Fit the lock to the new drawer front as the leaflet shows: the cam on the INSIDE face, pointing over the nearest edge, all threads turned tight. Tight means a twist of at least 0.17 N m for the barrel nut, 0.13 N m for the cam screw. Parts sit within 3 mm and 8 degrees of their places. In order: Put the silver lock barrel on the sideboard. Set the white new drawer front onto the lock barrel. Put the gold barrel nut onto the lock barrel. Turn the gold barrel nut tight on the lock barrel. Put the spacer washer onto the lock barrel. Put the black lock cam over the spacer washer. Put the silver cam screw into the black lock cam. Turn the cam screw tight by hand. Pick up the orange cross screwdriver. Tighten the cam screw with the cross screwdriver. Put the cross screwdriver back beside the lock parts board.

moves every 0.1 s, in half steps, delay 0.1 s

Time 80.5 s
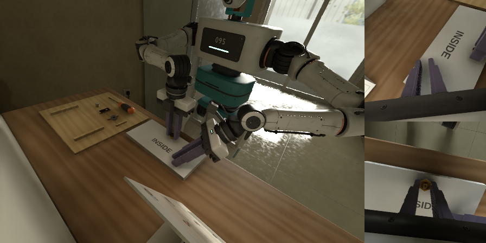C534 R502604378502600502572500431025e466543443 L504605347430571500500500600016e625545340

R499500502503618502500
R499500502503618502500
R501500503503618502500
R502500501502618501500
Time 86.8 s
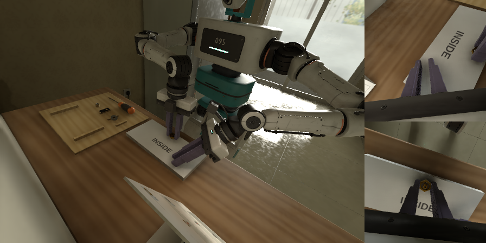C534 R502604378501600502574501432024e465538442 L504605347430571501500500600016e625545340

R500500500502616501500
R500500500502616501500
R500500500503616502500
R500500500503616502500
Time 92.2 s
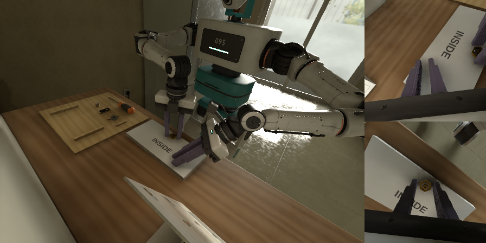C534 R502605378502600502598498480037e465537443 L504605347430571500500500600016e625545340

R501500498500500500500
hold
hold
R498500499500500500496
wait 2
R498500499502550501500
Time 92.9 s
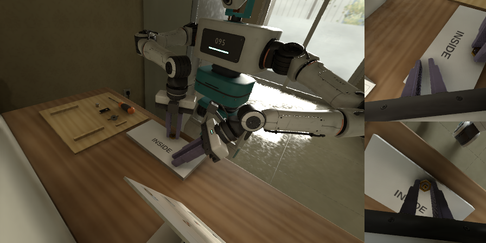C534 R502605378502600502598499480024e465537443 L504605347430571500500500600016e625545340

R498500499502598501500
R498500499502614501500
R498500499503614502500
R498500499503616502500e504510498
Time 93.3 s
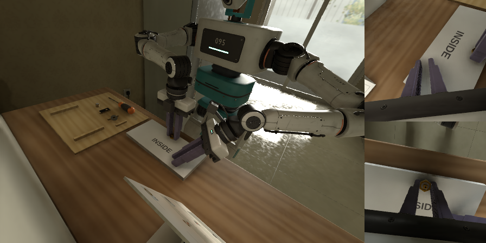C534 R502605378502600502572500430024e465537443 L504605347430571500500500600016e625545340

R498500499502616504500
R498500499501616503500
R500500500501616503500
R500500500502616501500
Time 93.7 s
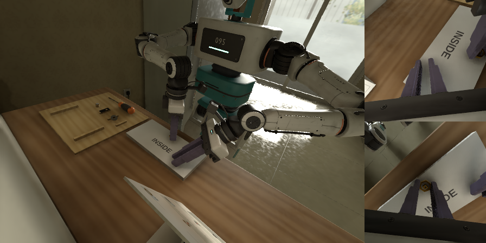C534 R502605378501600502493502400024e466539443 L504605347430571500500500600016e625545340

R500500500503616502500
R500500500503616502500
R500500500502616501500e502514501
R500500500501616503500
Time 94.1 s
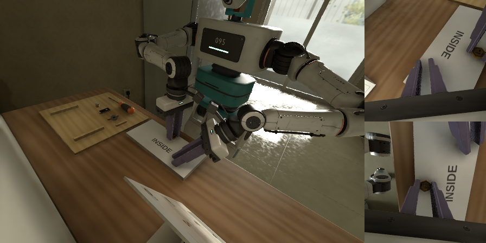C534 R502605378502600502413503451024e466541443 L504605347430571501500500600016e625545340

R500500500503616502500
R500500500503616502500
R500500500503616502500
R500500500501616503500
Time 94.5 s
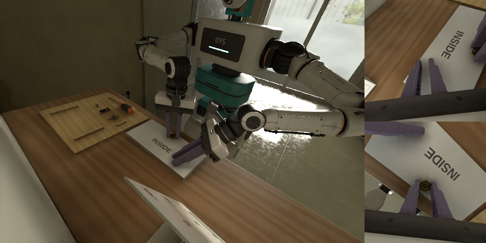C534 R502605378502600502403501525024e466543443 L504605347430571501500500600016e625545340

R500500500501616503500
R500500500503616502500e506516499
R500500500503616502500
R502500501503616502500
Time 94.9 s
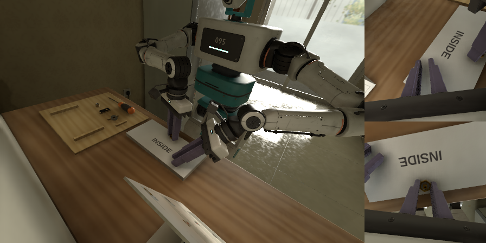C534 R502605378502600502467499594024e467547443 L504605347430571501500500600016e625545340

R500500500502616501500
R501500498502616501500
R501500498503608502513
R501500498502566501500
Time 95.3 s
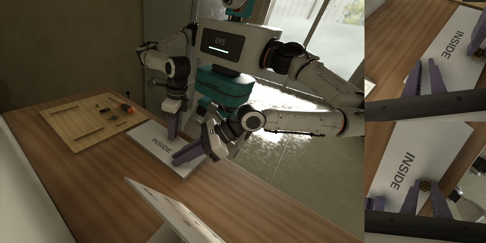C534 R502605378502600502542498591024e468549443 L504605347430571500500500600016e625545340

R501500498500524500500
hold
hold
hold
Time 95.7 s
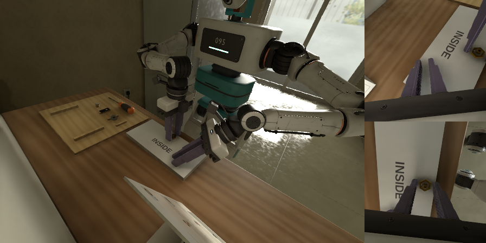C534 R502605378502600502567498574037e468550443 L504605347430571500500500600016e625545340

R500502500501450498500
R500502500499402497500
R498500499497386498500
R498500499497384498500
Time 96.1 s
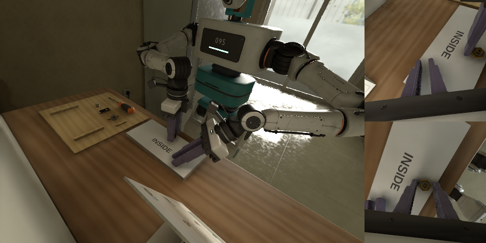C534 R502605378502600502516498599037e467547443 L504605347430571500500500600016e625545340

R498502499498384499500e497492501
R498502499499386497500
R500500500499384497500
R498500499498384496500
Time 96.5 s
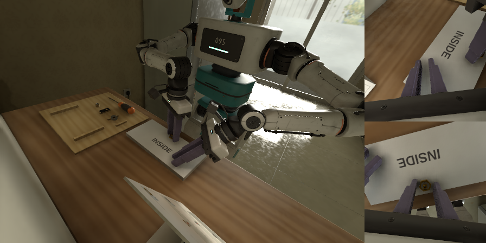C534 R502605378501600502434499575037e467545443 L504605347430571500500500600016e625545340

R500500500498384496500
R498500499497384498500
R499500497497384498500
R498502499499386497500
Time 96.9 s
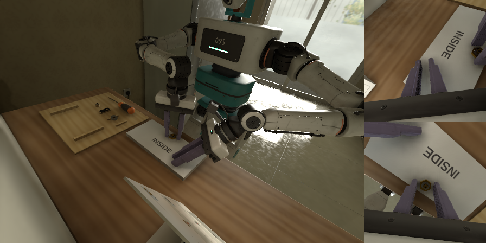C534 R502605378501600502400501509037e466543443 L504605347430571500500500600016e625545340

R498502499499386497500
R501500498498384496500
R500500500498384496500
R500502500498384499500
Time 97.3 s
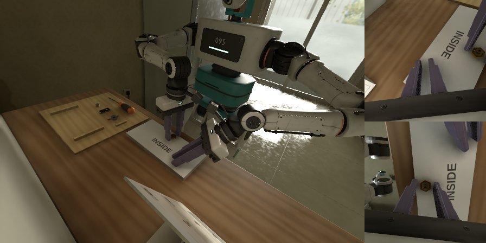C534 R502605378502600502437503422037e466540443 L504605347430571500500500600016e625545340

R500502500498384499500
R501500498499384497500
R498500499498384496500
R498500499498384496500
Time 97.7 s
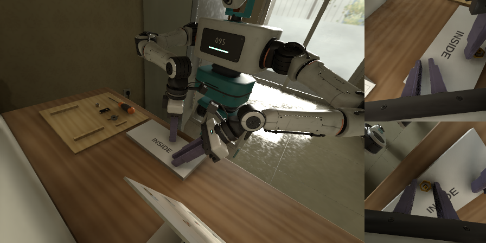C534 R502605378501600502508502400037e466538442 L504605347430571500500500600016e625545340

R498502499499386497500
R501502498498386499500
R501500498498384499500e502504501
R498500499498392499484
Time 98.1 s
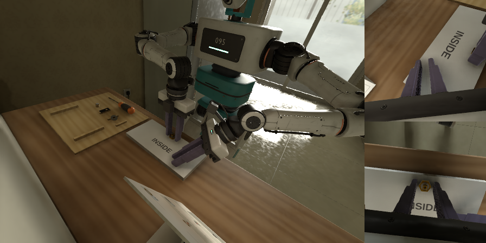C534 R502605378501600502587500451037e465538443 L504605347430571500500500600016e625545340

R498502499499432497500
hold
hold
hold
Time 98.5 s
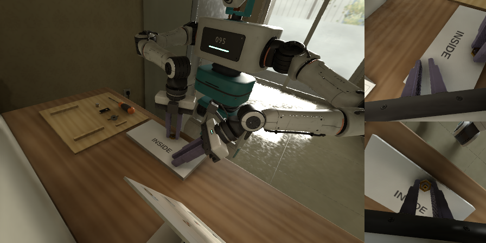C534 R502605378502600502598498479025e465538443 L504605347430571500500500600016e625544340

hold
R500500500502548501496
R500500500502596504500
R500500500502614504500
R500500500502616501500
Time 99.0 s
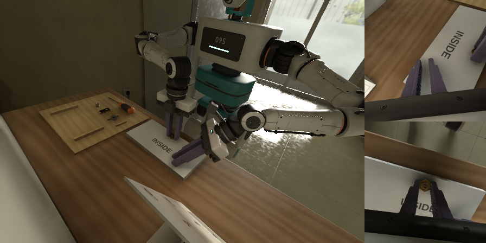C534 R502605378501600502579500438024e466538443 L504605347430571500500500600016e625544340

R500500500502616501500
R500500500503616502500
R500500500503616502500
R500500500502616501500
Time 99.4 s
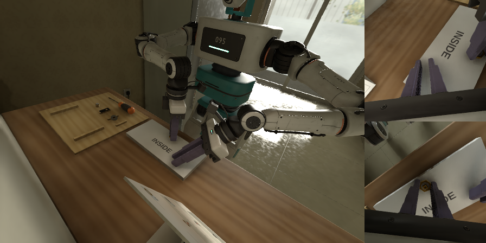C534 R502605378501600502492502400024e466539443 L504605347430571501500500600016e625544340

R500500500502616501500
R500500500503616502500
R500500500503616502500
R500500500503616502500
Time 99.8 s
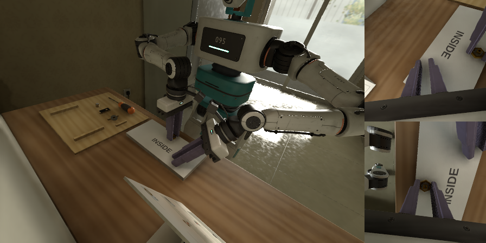C534 R502605378502600502418502442024e466541443 L504605347430571501500500600016e625544340

R500500500502616501500
R500500500502616501500
R500500500503616502500e503514499
R500500500503616502500
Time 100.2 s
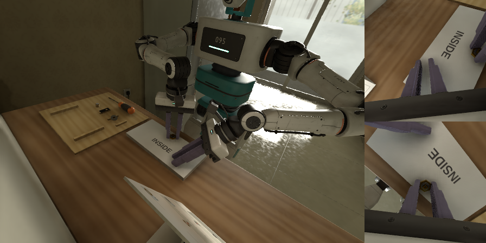C534 R502605378502600502403501526024e466543443 L504605347430571501500500600016e625545340

R500500500503616502500
R500500500502616501500
R500500500503616502500
R500500500503616502500e507518500
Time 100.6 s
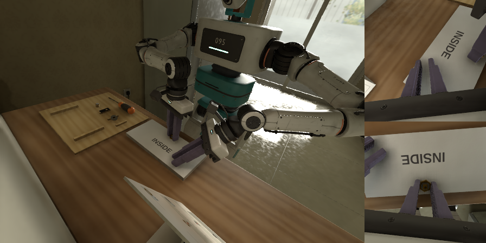C534 R502606378502600502448499585024e467545443 L504605347430571501500500600016e625545340

R500500500502616504500
R500500500501614503500
R500500500502614501500
R500500500502608501513
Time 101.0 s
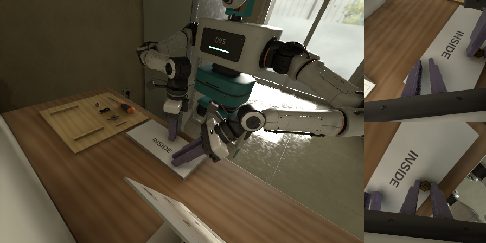C534 R502606378501600502531498595024e468548443 L504605347430571501500500600016e625545340

R501500498502568501500
R501500498502524501500
hold
R498502499500500500500
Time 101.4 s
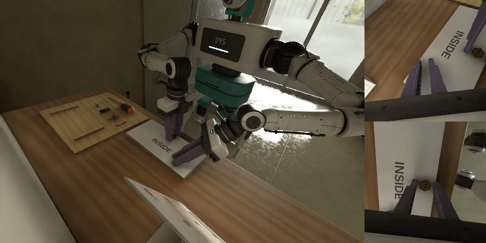C534 R502605378501600502567498574037e469550443 L504605347430571500500500600016e625545340

hold
hold
hold
R500500500499452497500
R500500500499404497500
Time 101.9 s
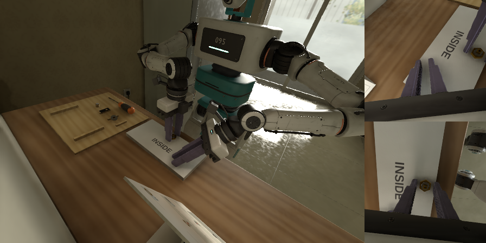C534 R502606378501600502567498574037e469550443 L504605347430571500500500600016e625545340

R500500500498386499500
R499502497497384498500
R498502499498384496500
R498500499499384497500
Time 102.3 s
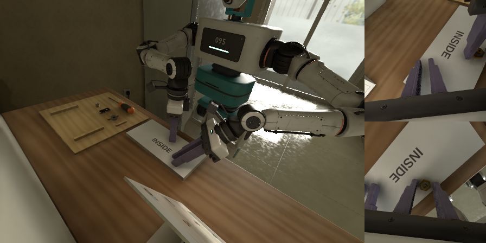C534 R502606378502600502484499599037e467546443 L504605347430571500500500600016e625545340

R500500500498384499500
R500500500497384498500
R498502499498384496500
R498500499499384497500
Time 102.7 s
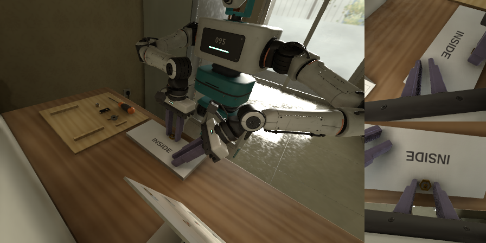C534 R502606378501600502420500560037e466544443 L504605347430571500500500600016e625545340

R500500500499384497500e500498500
R501502498498386496500
R498502499498386496500
R498500499498384499500
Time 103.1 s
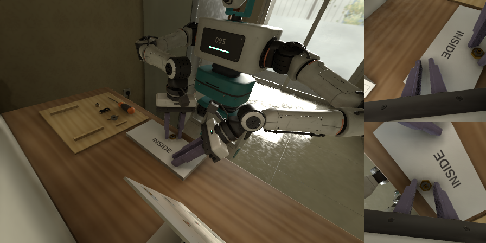C534 R502606378502600502406503467037e466542443 L504605347430571500500500600016e625545340

R499500497498384499500
R501500498498384496500
R500502500498384496500
R498502499499384497500
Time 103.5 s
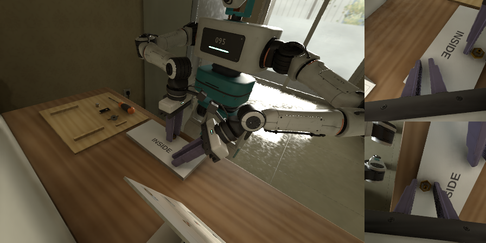C534 R502606378502600502465502406037e465540443 L504605347430571500500500600016e625545340

R498500499498384499500
R500500500497384498500
R500500500499386497500
R499502497499386497500
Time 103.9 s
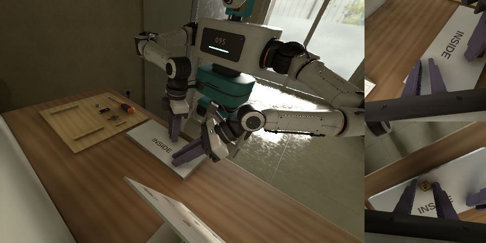C534 R502606378502600501540501408037e465538443 L504605347430571500500500600016e625545340

R499502497499384497500
R498500499498392499484
R500500500498432499500
hold
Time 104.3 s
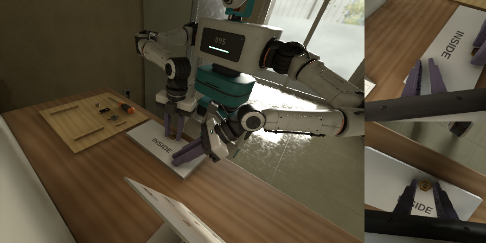C534 R502606378502600502595499469037e465537442 L504605347430571500500500600016e625545340

hold
R500502500500500500500
hold
R500502500500500500496
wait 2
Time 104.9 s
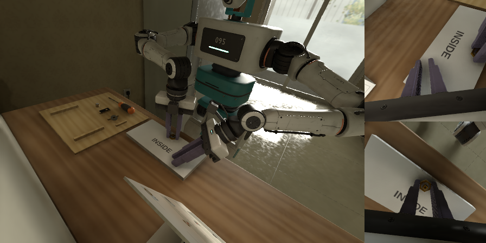C534 R502606378501600501598499479024e465537443 L504605347430571500500500600016e625545340

R498502499502546501500
R498502499503592502500
R498502499503608502500e503512499
R500502500502608501500
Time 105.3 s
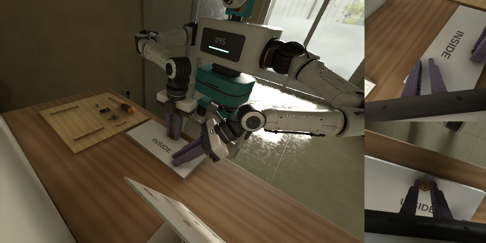C534 R502606378501600502573500432024e465538442 L504605347430571500500500600016e625545340

R500502500502608501500
R498502499503608502500
R498502499503608502500
R500502500501608503500
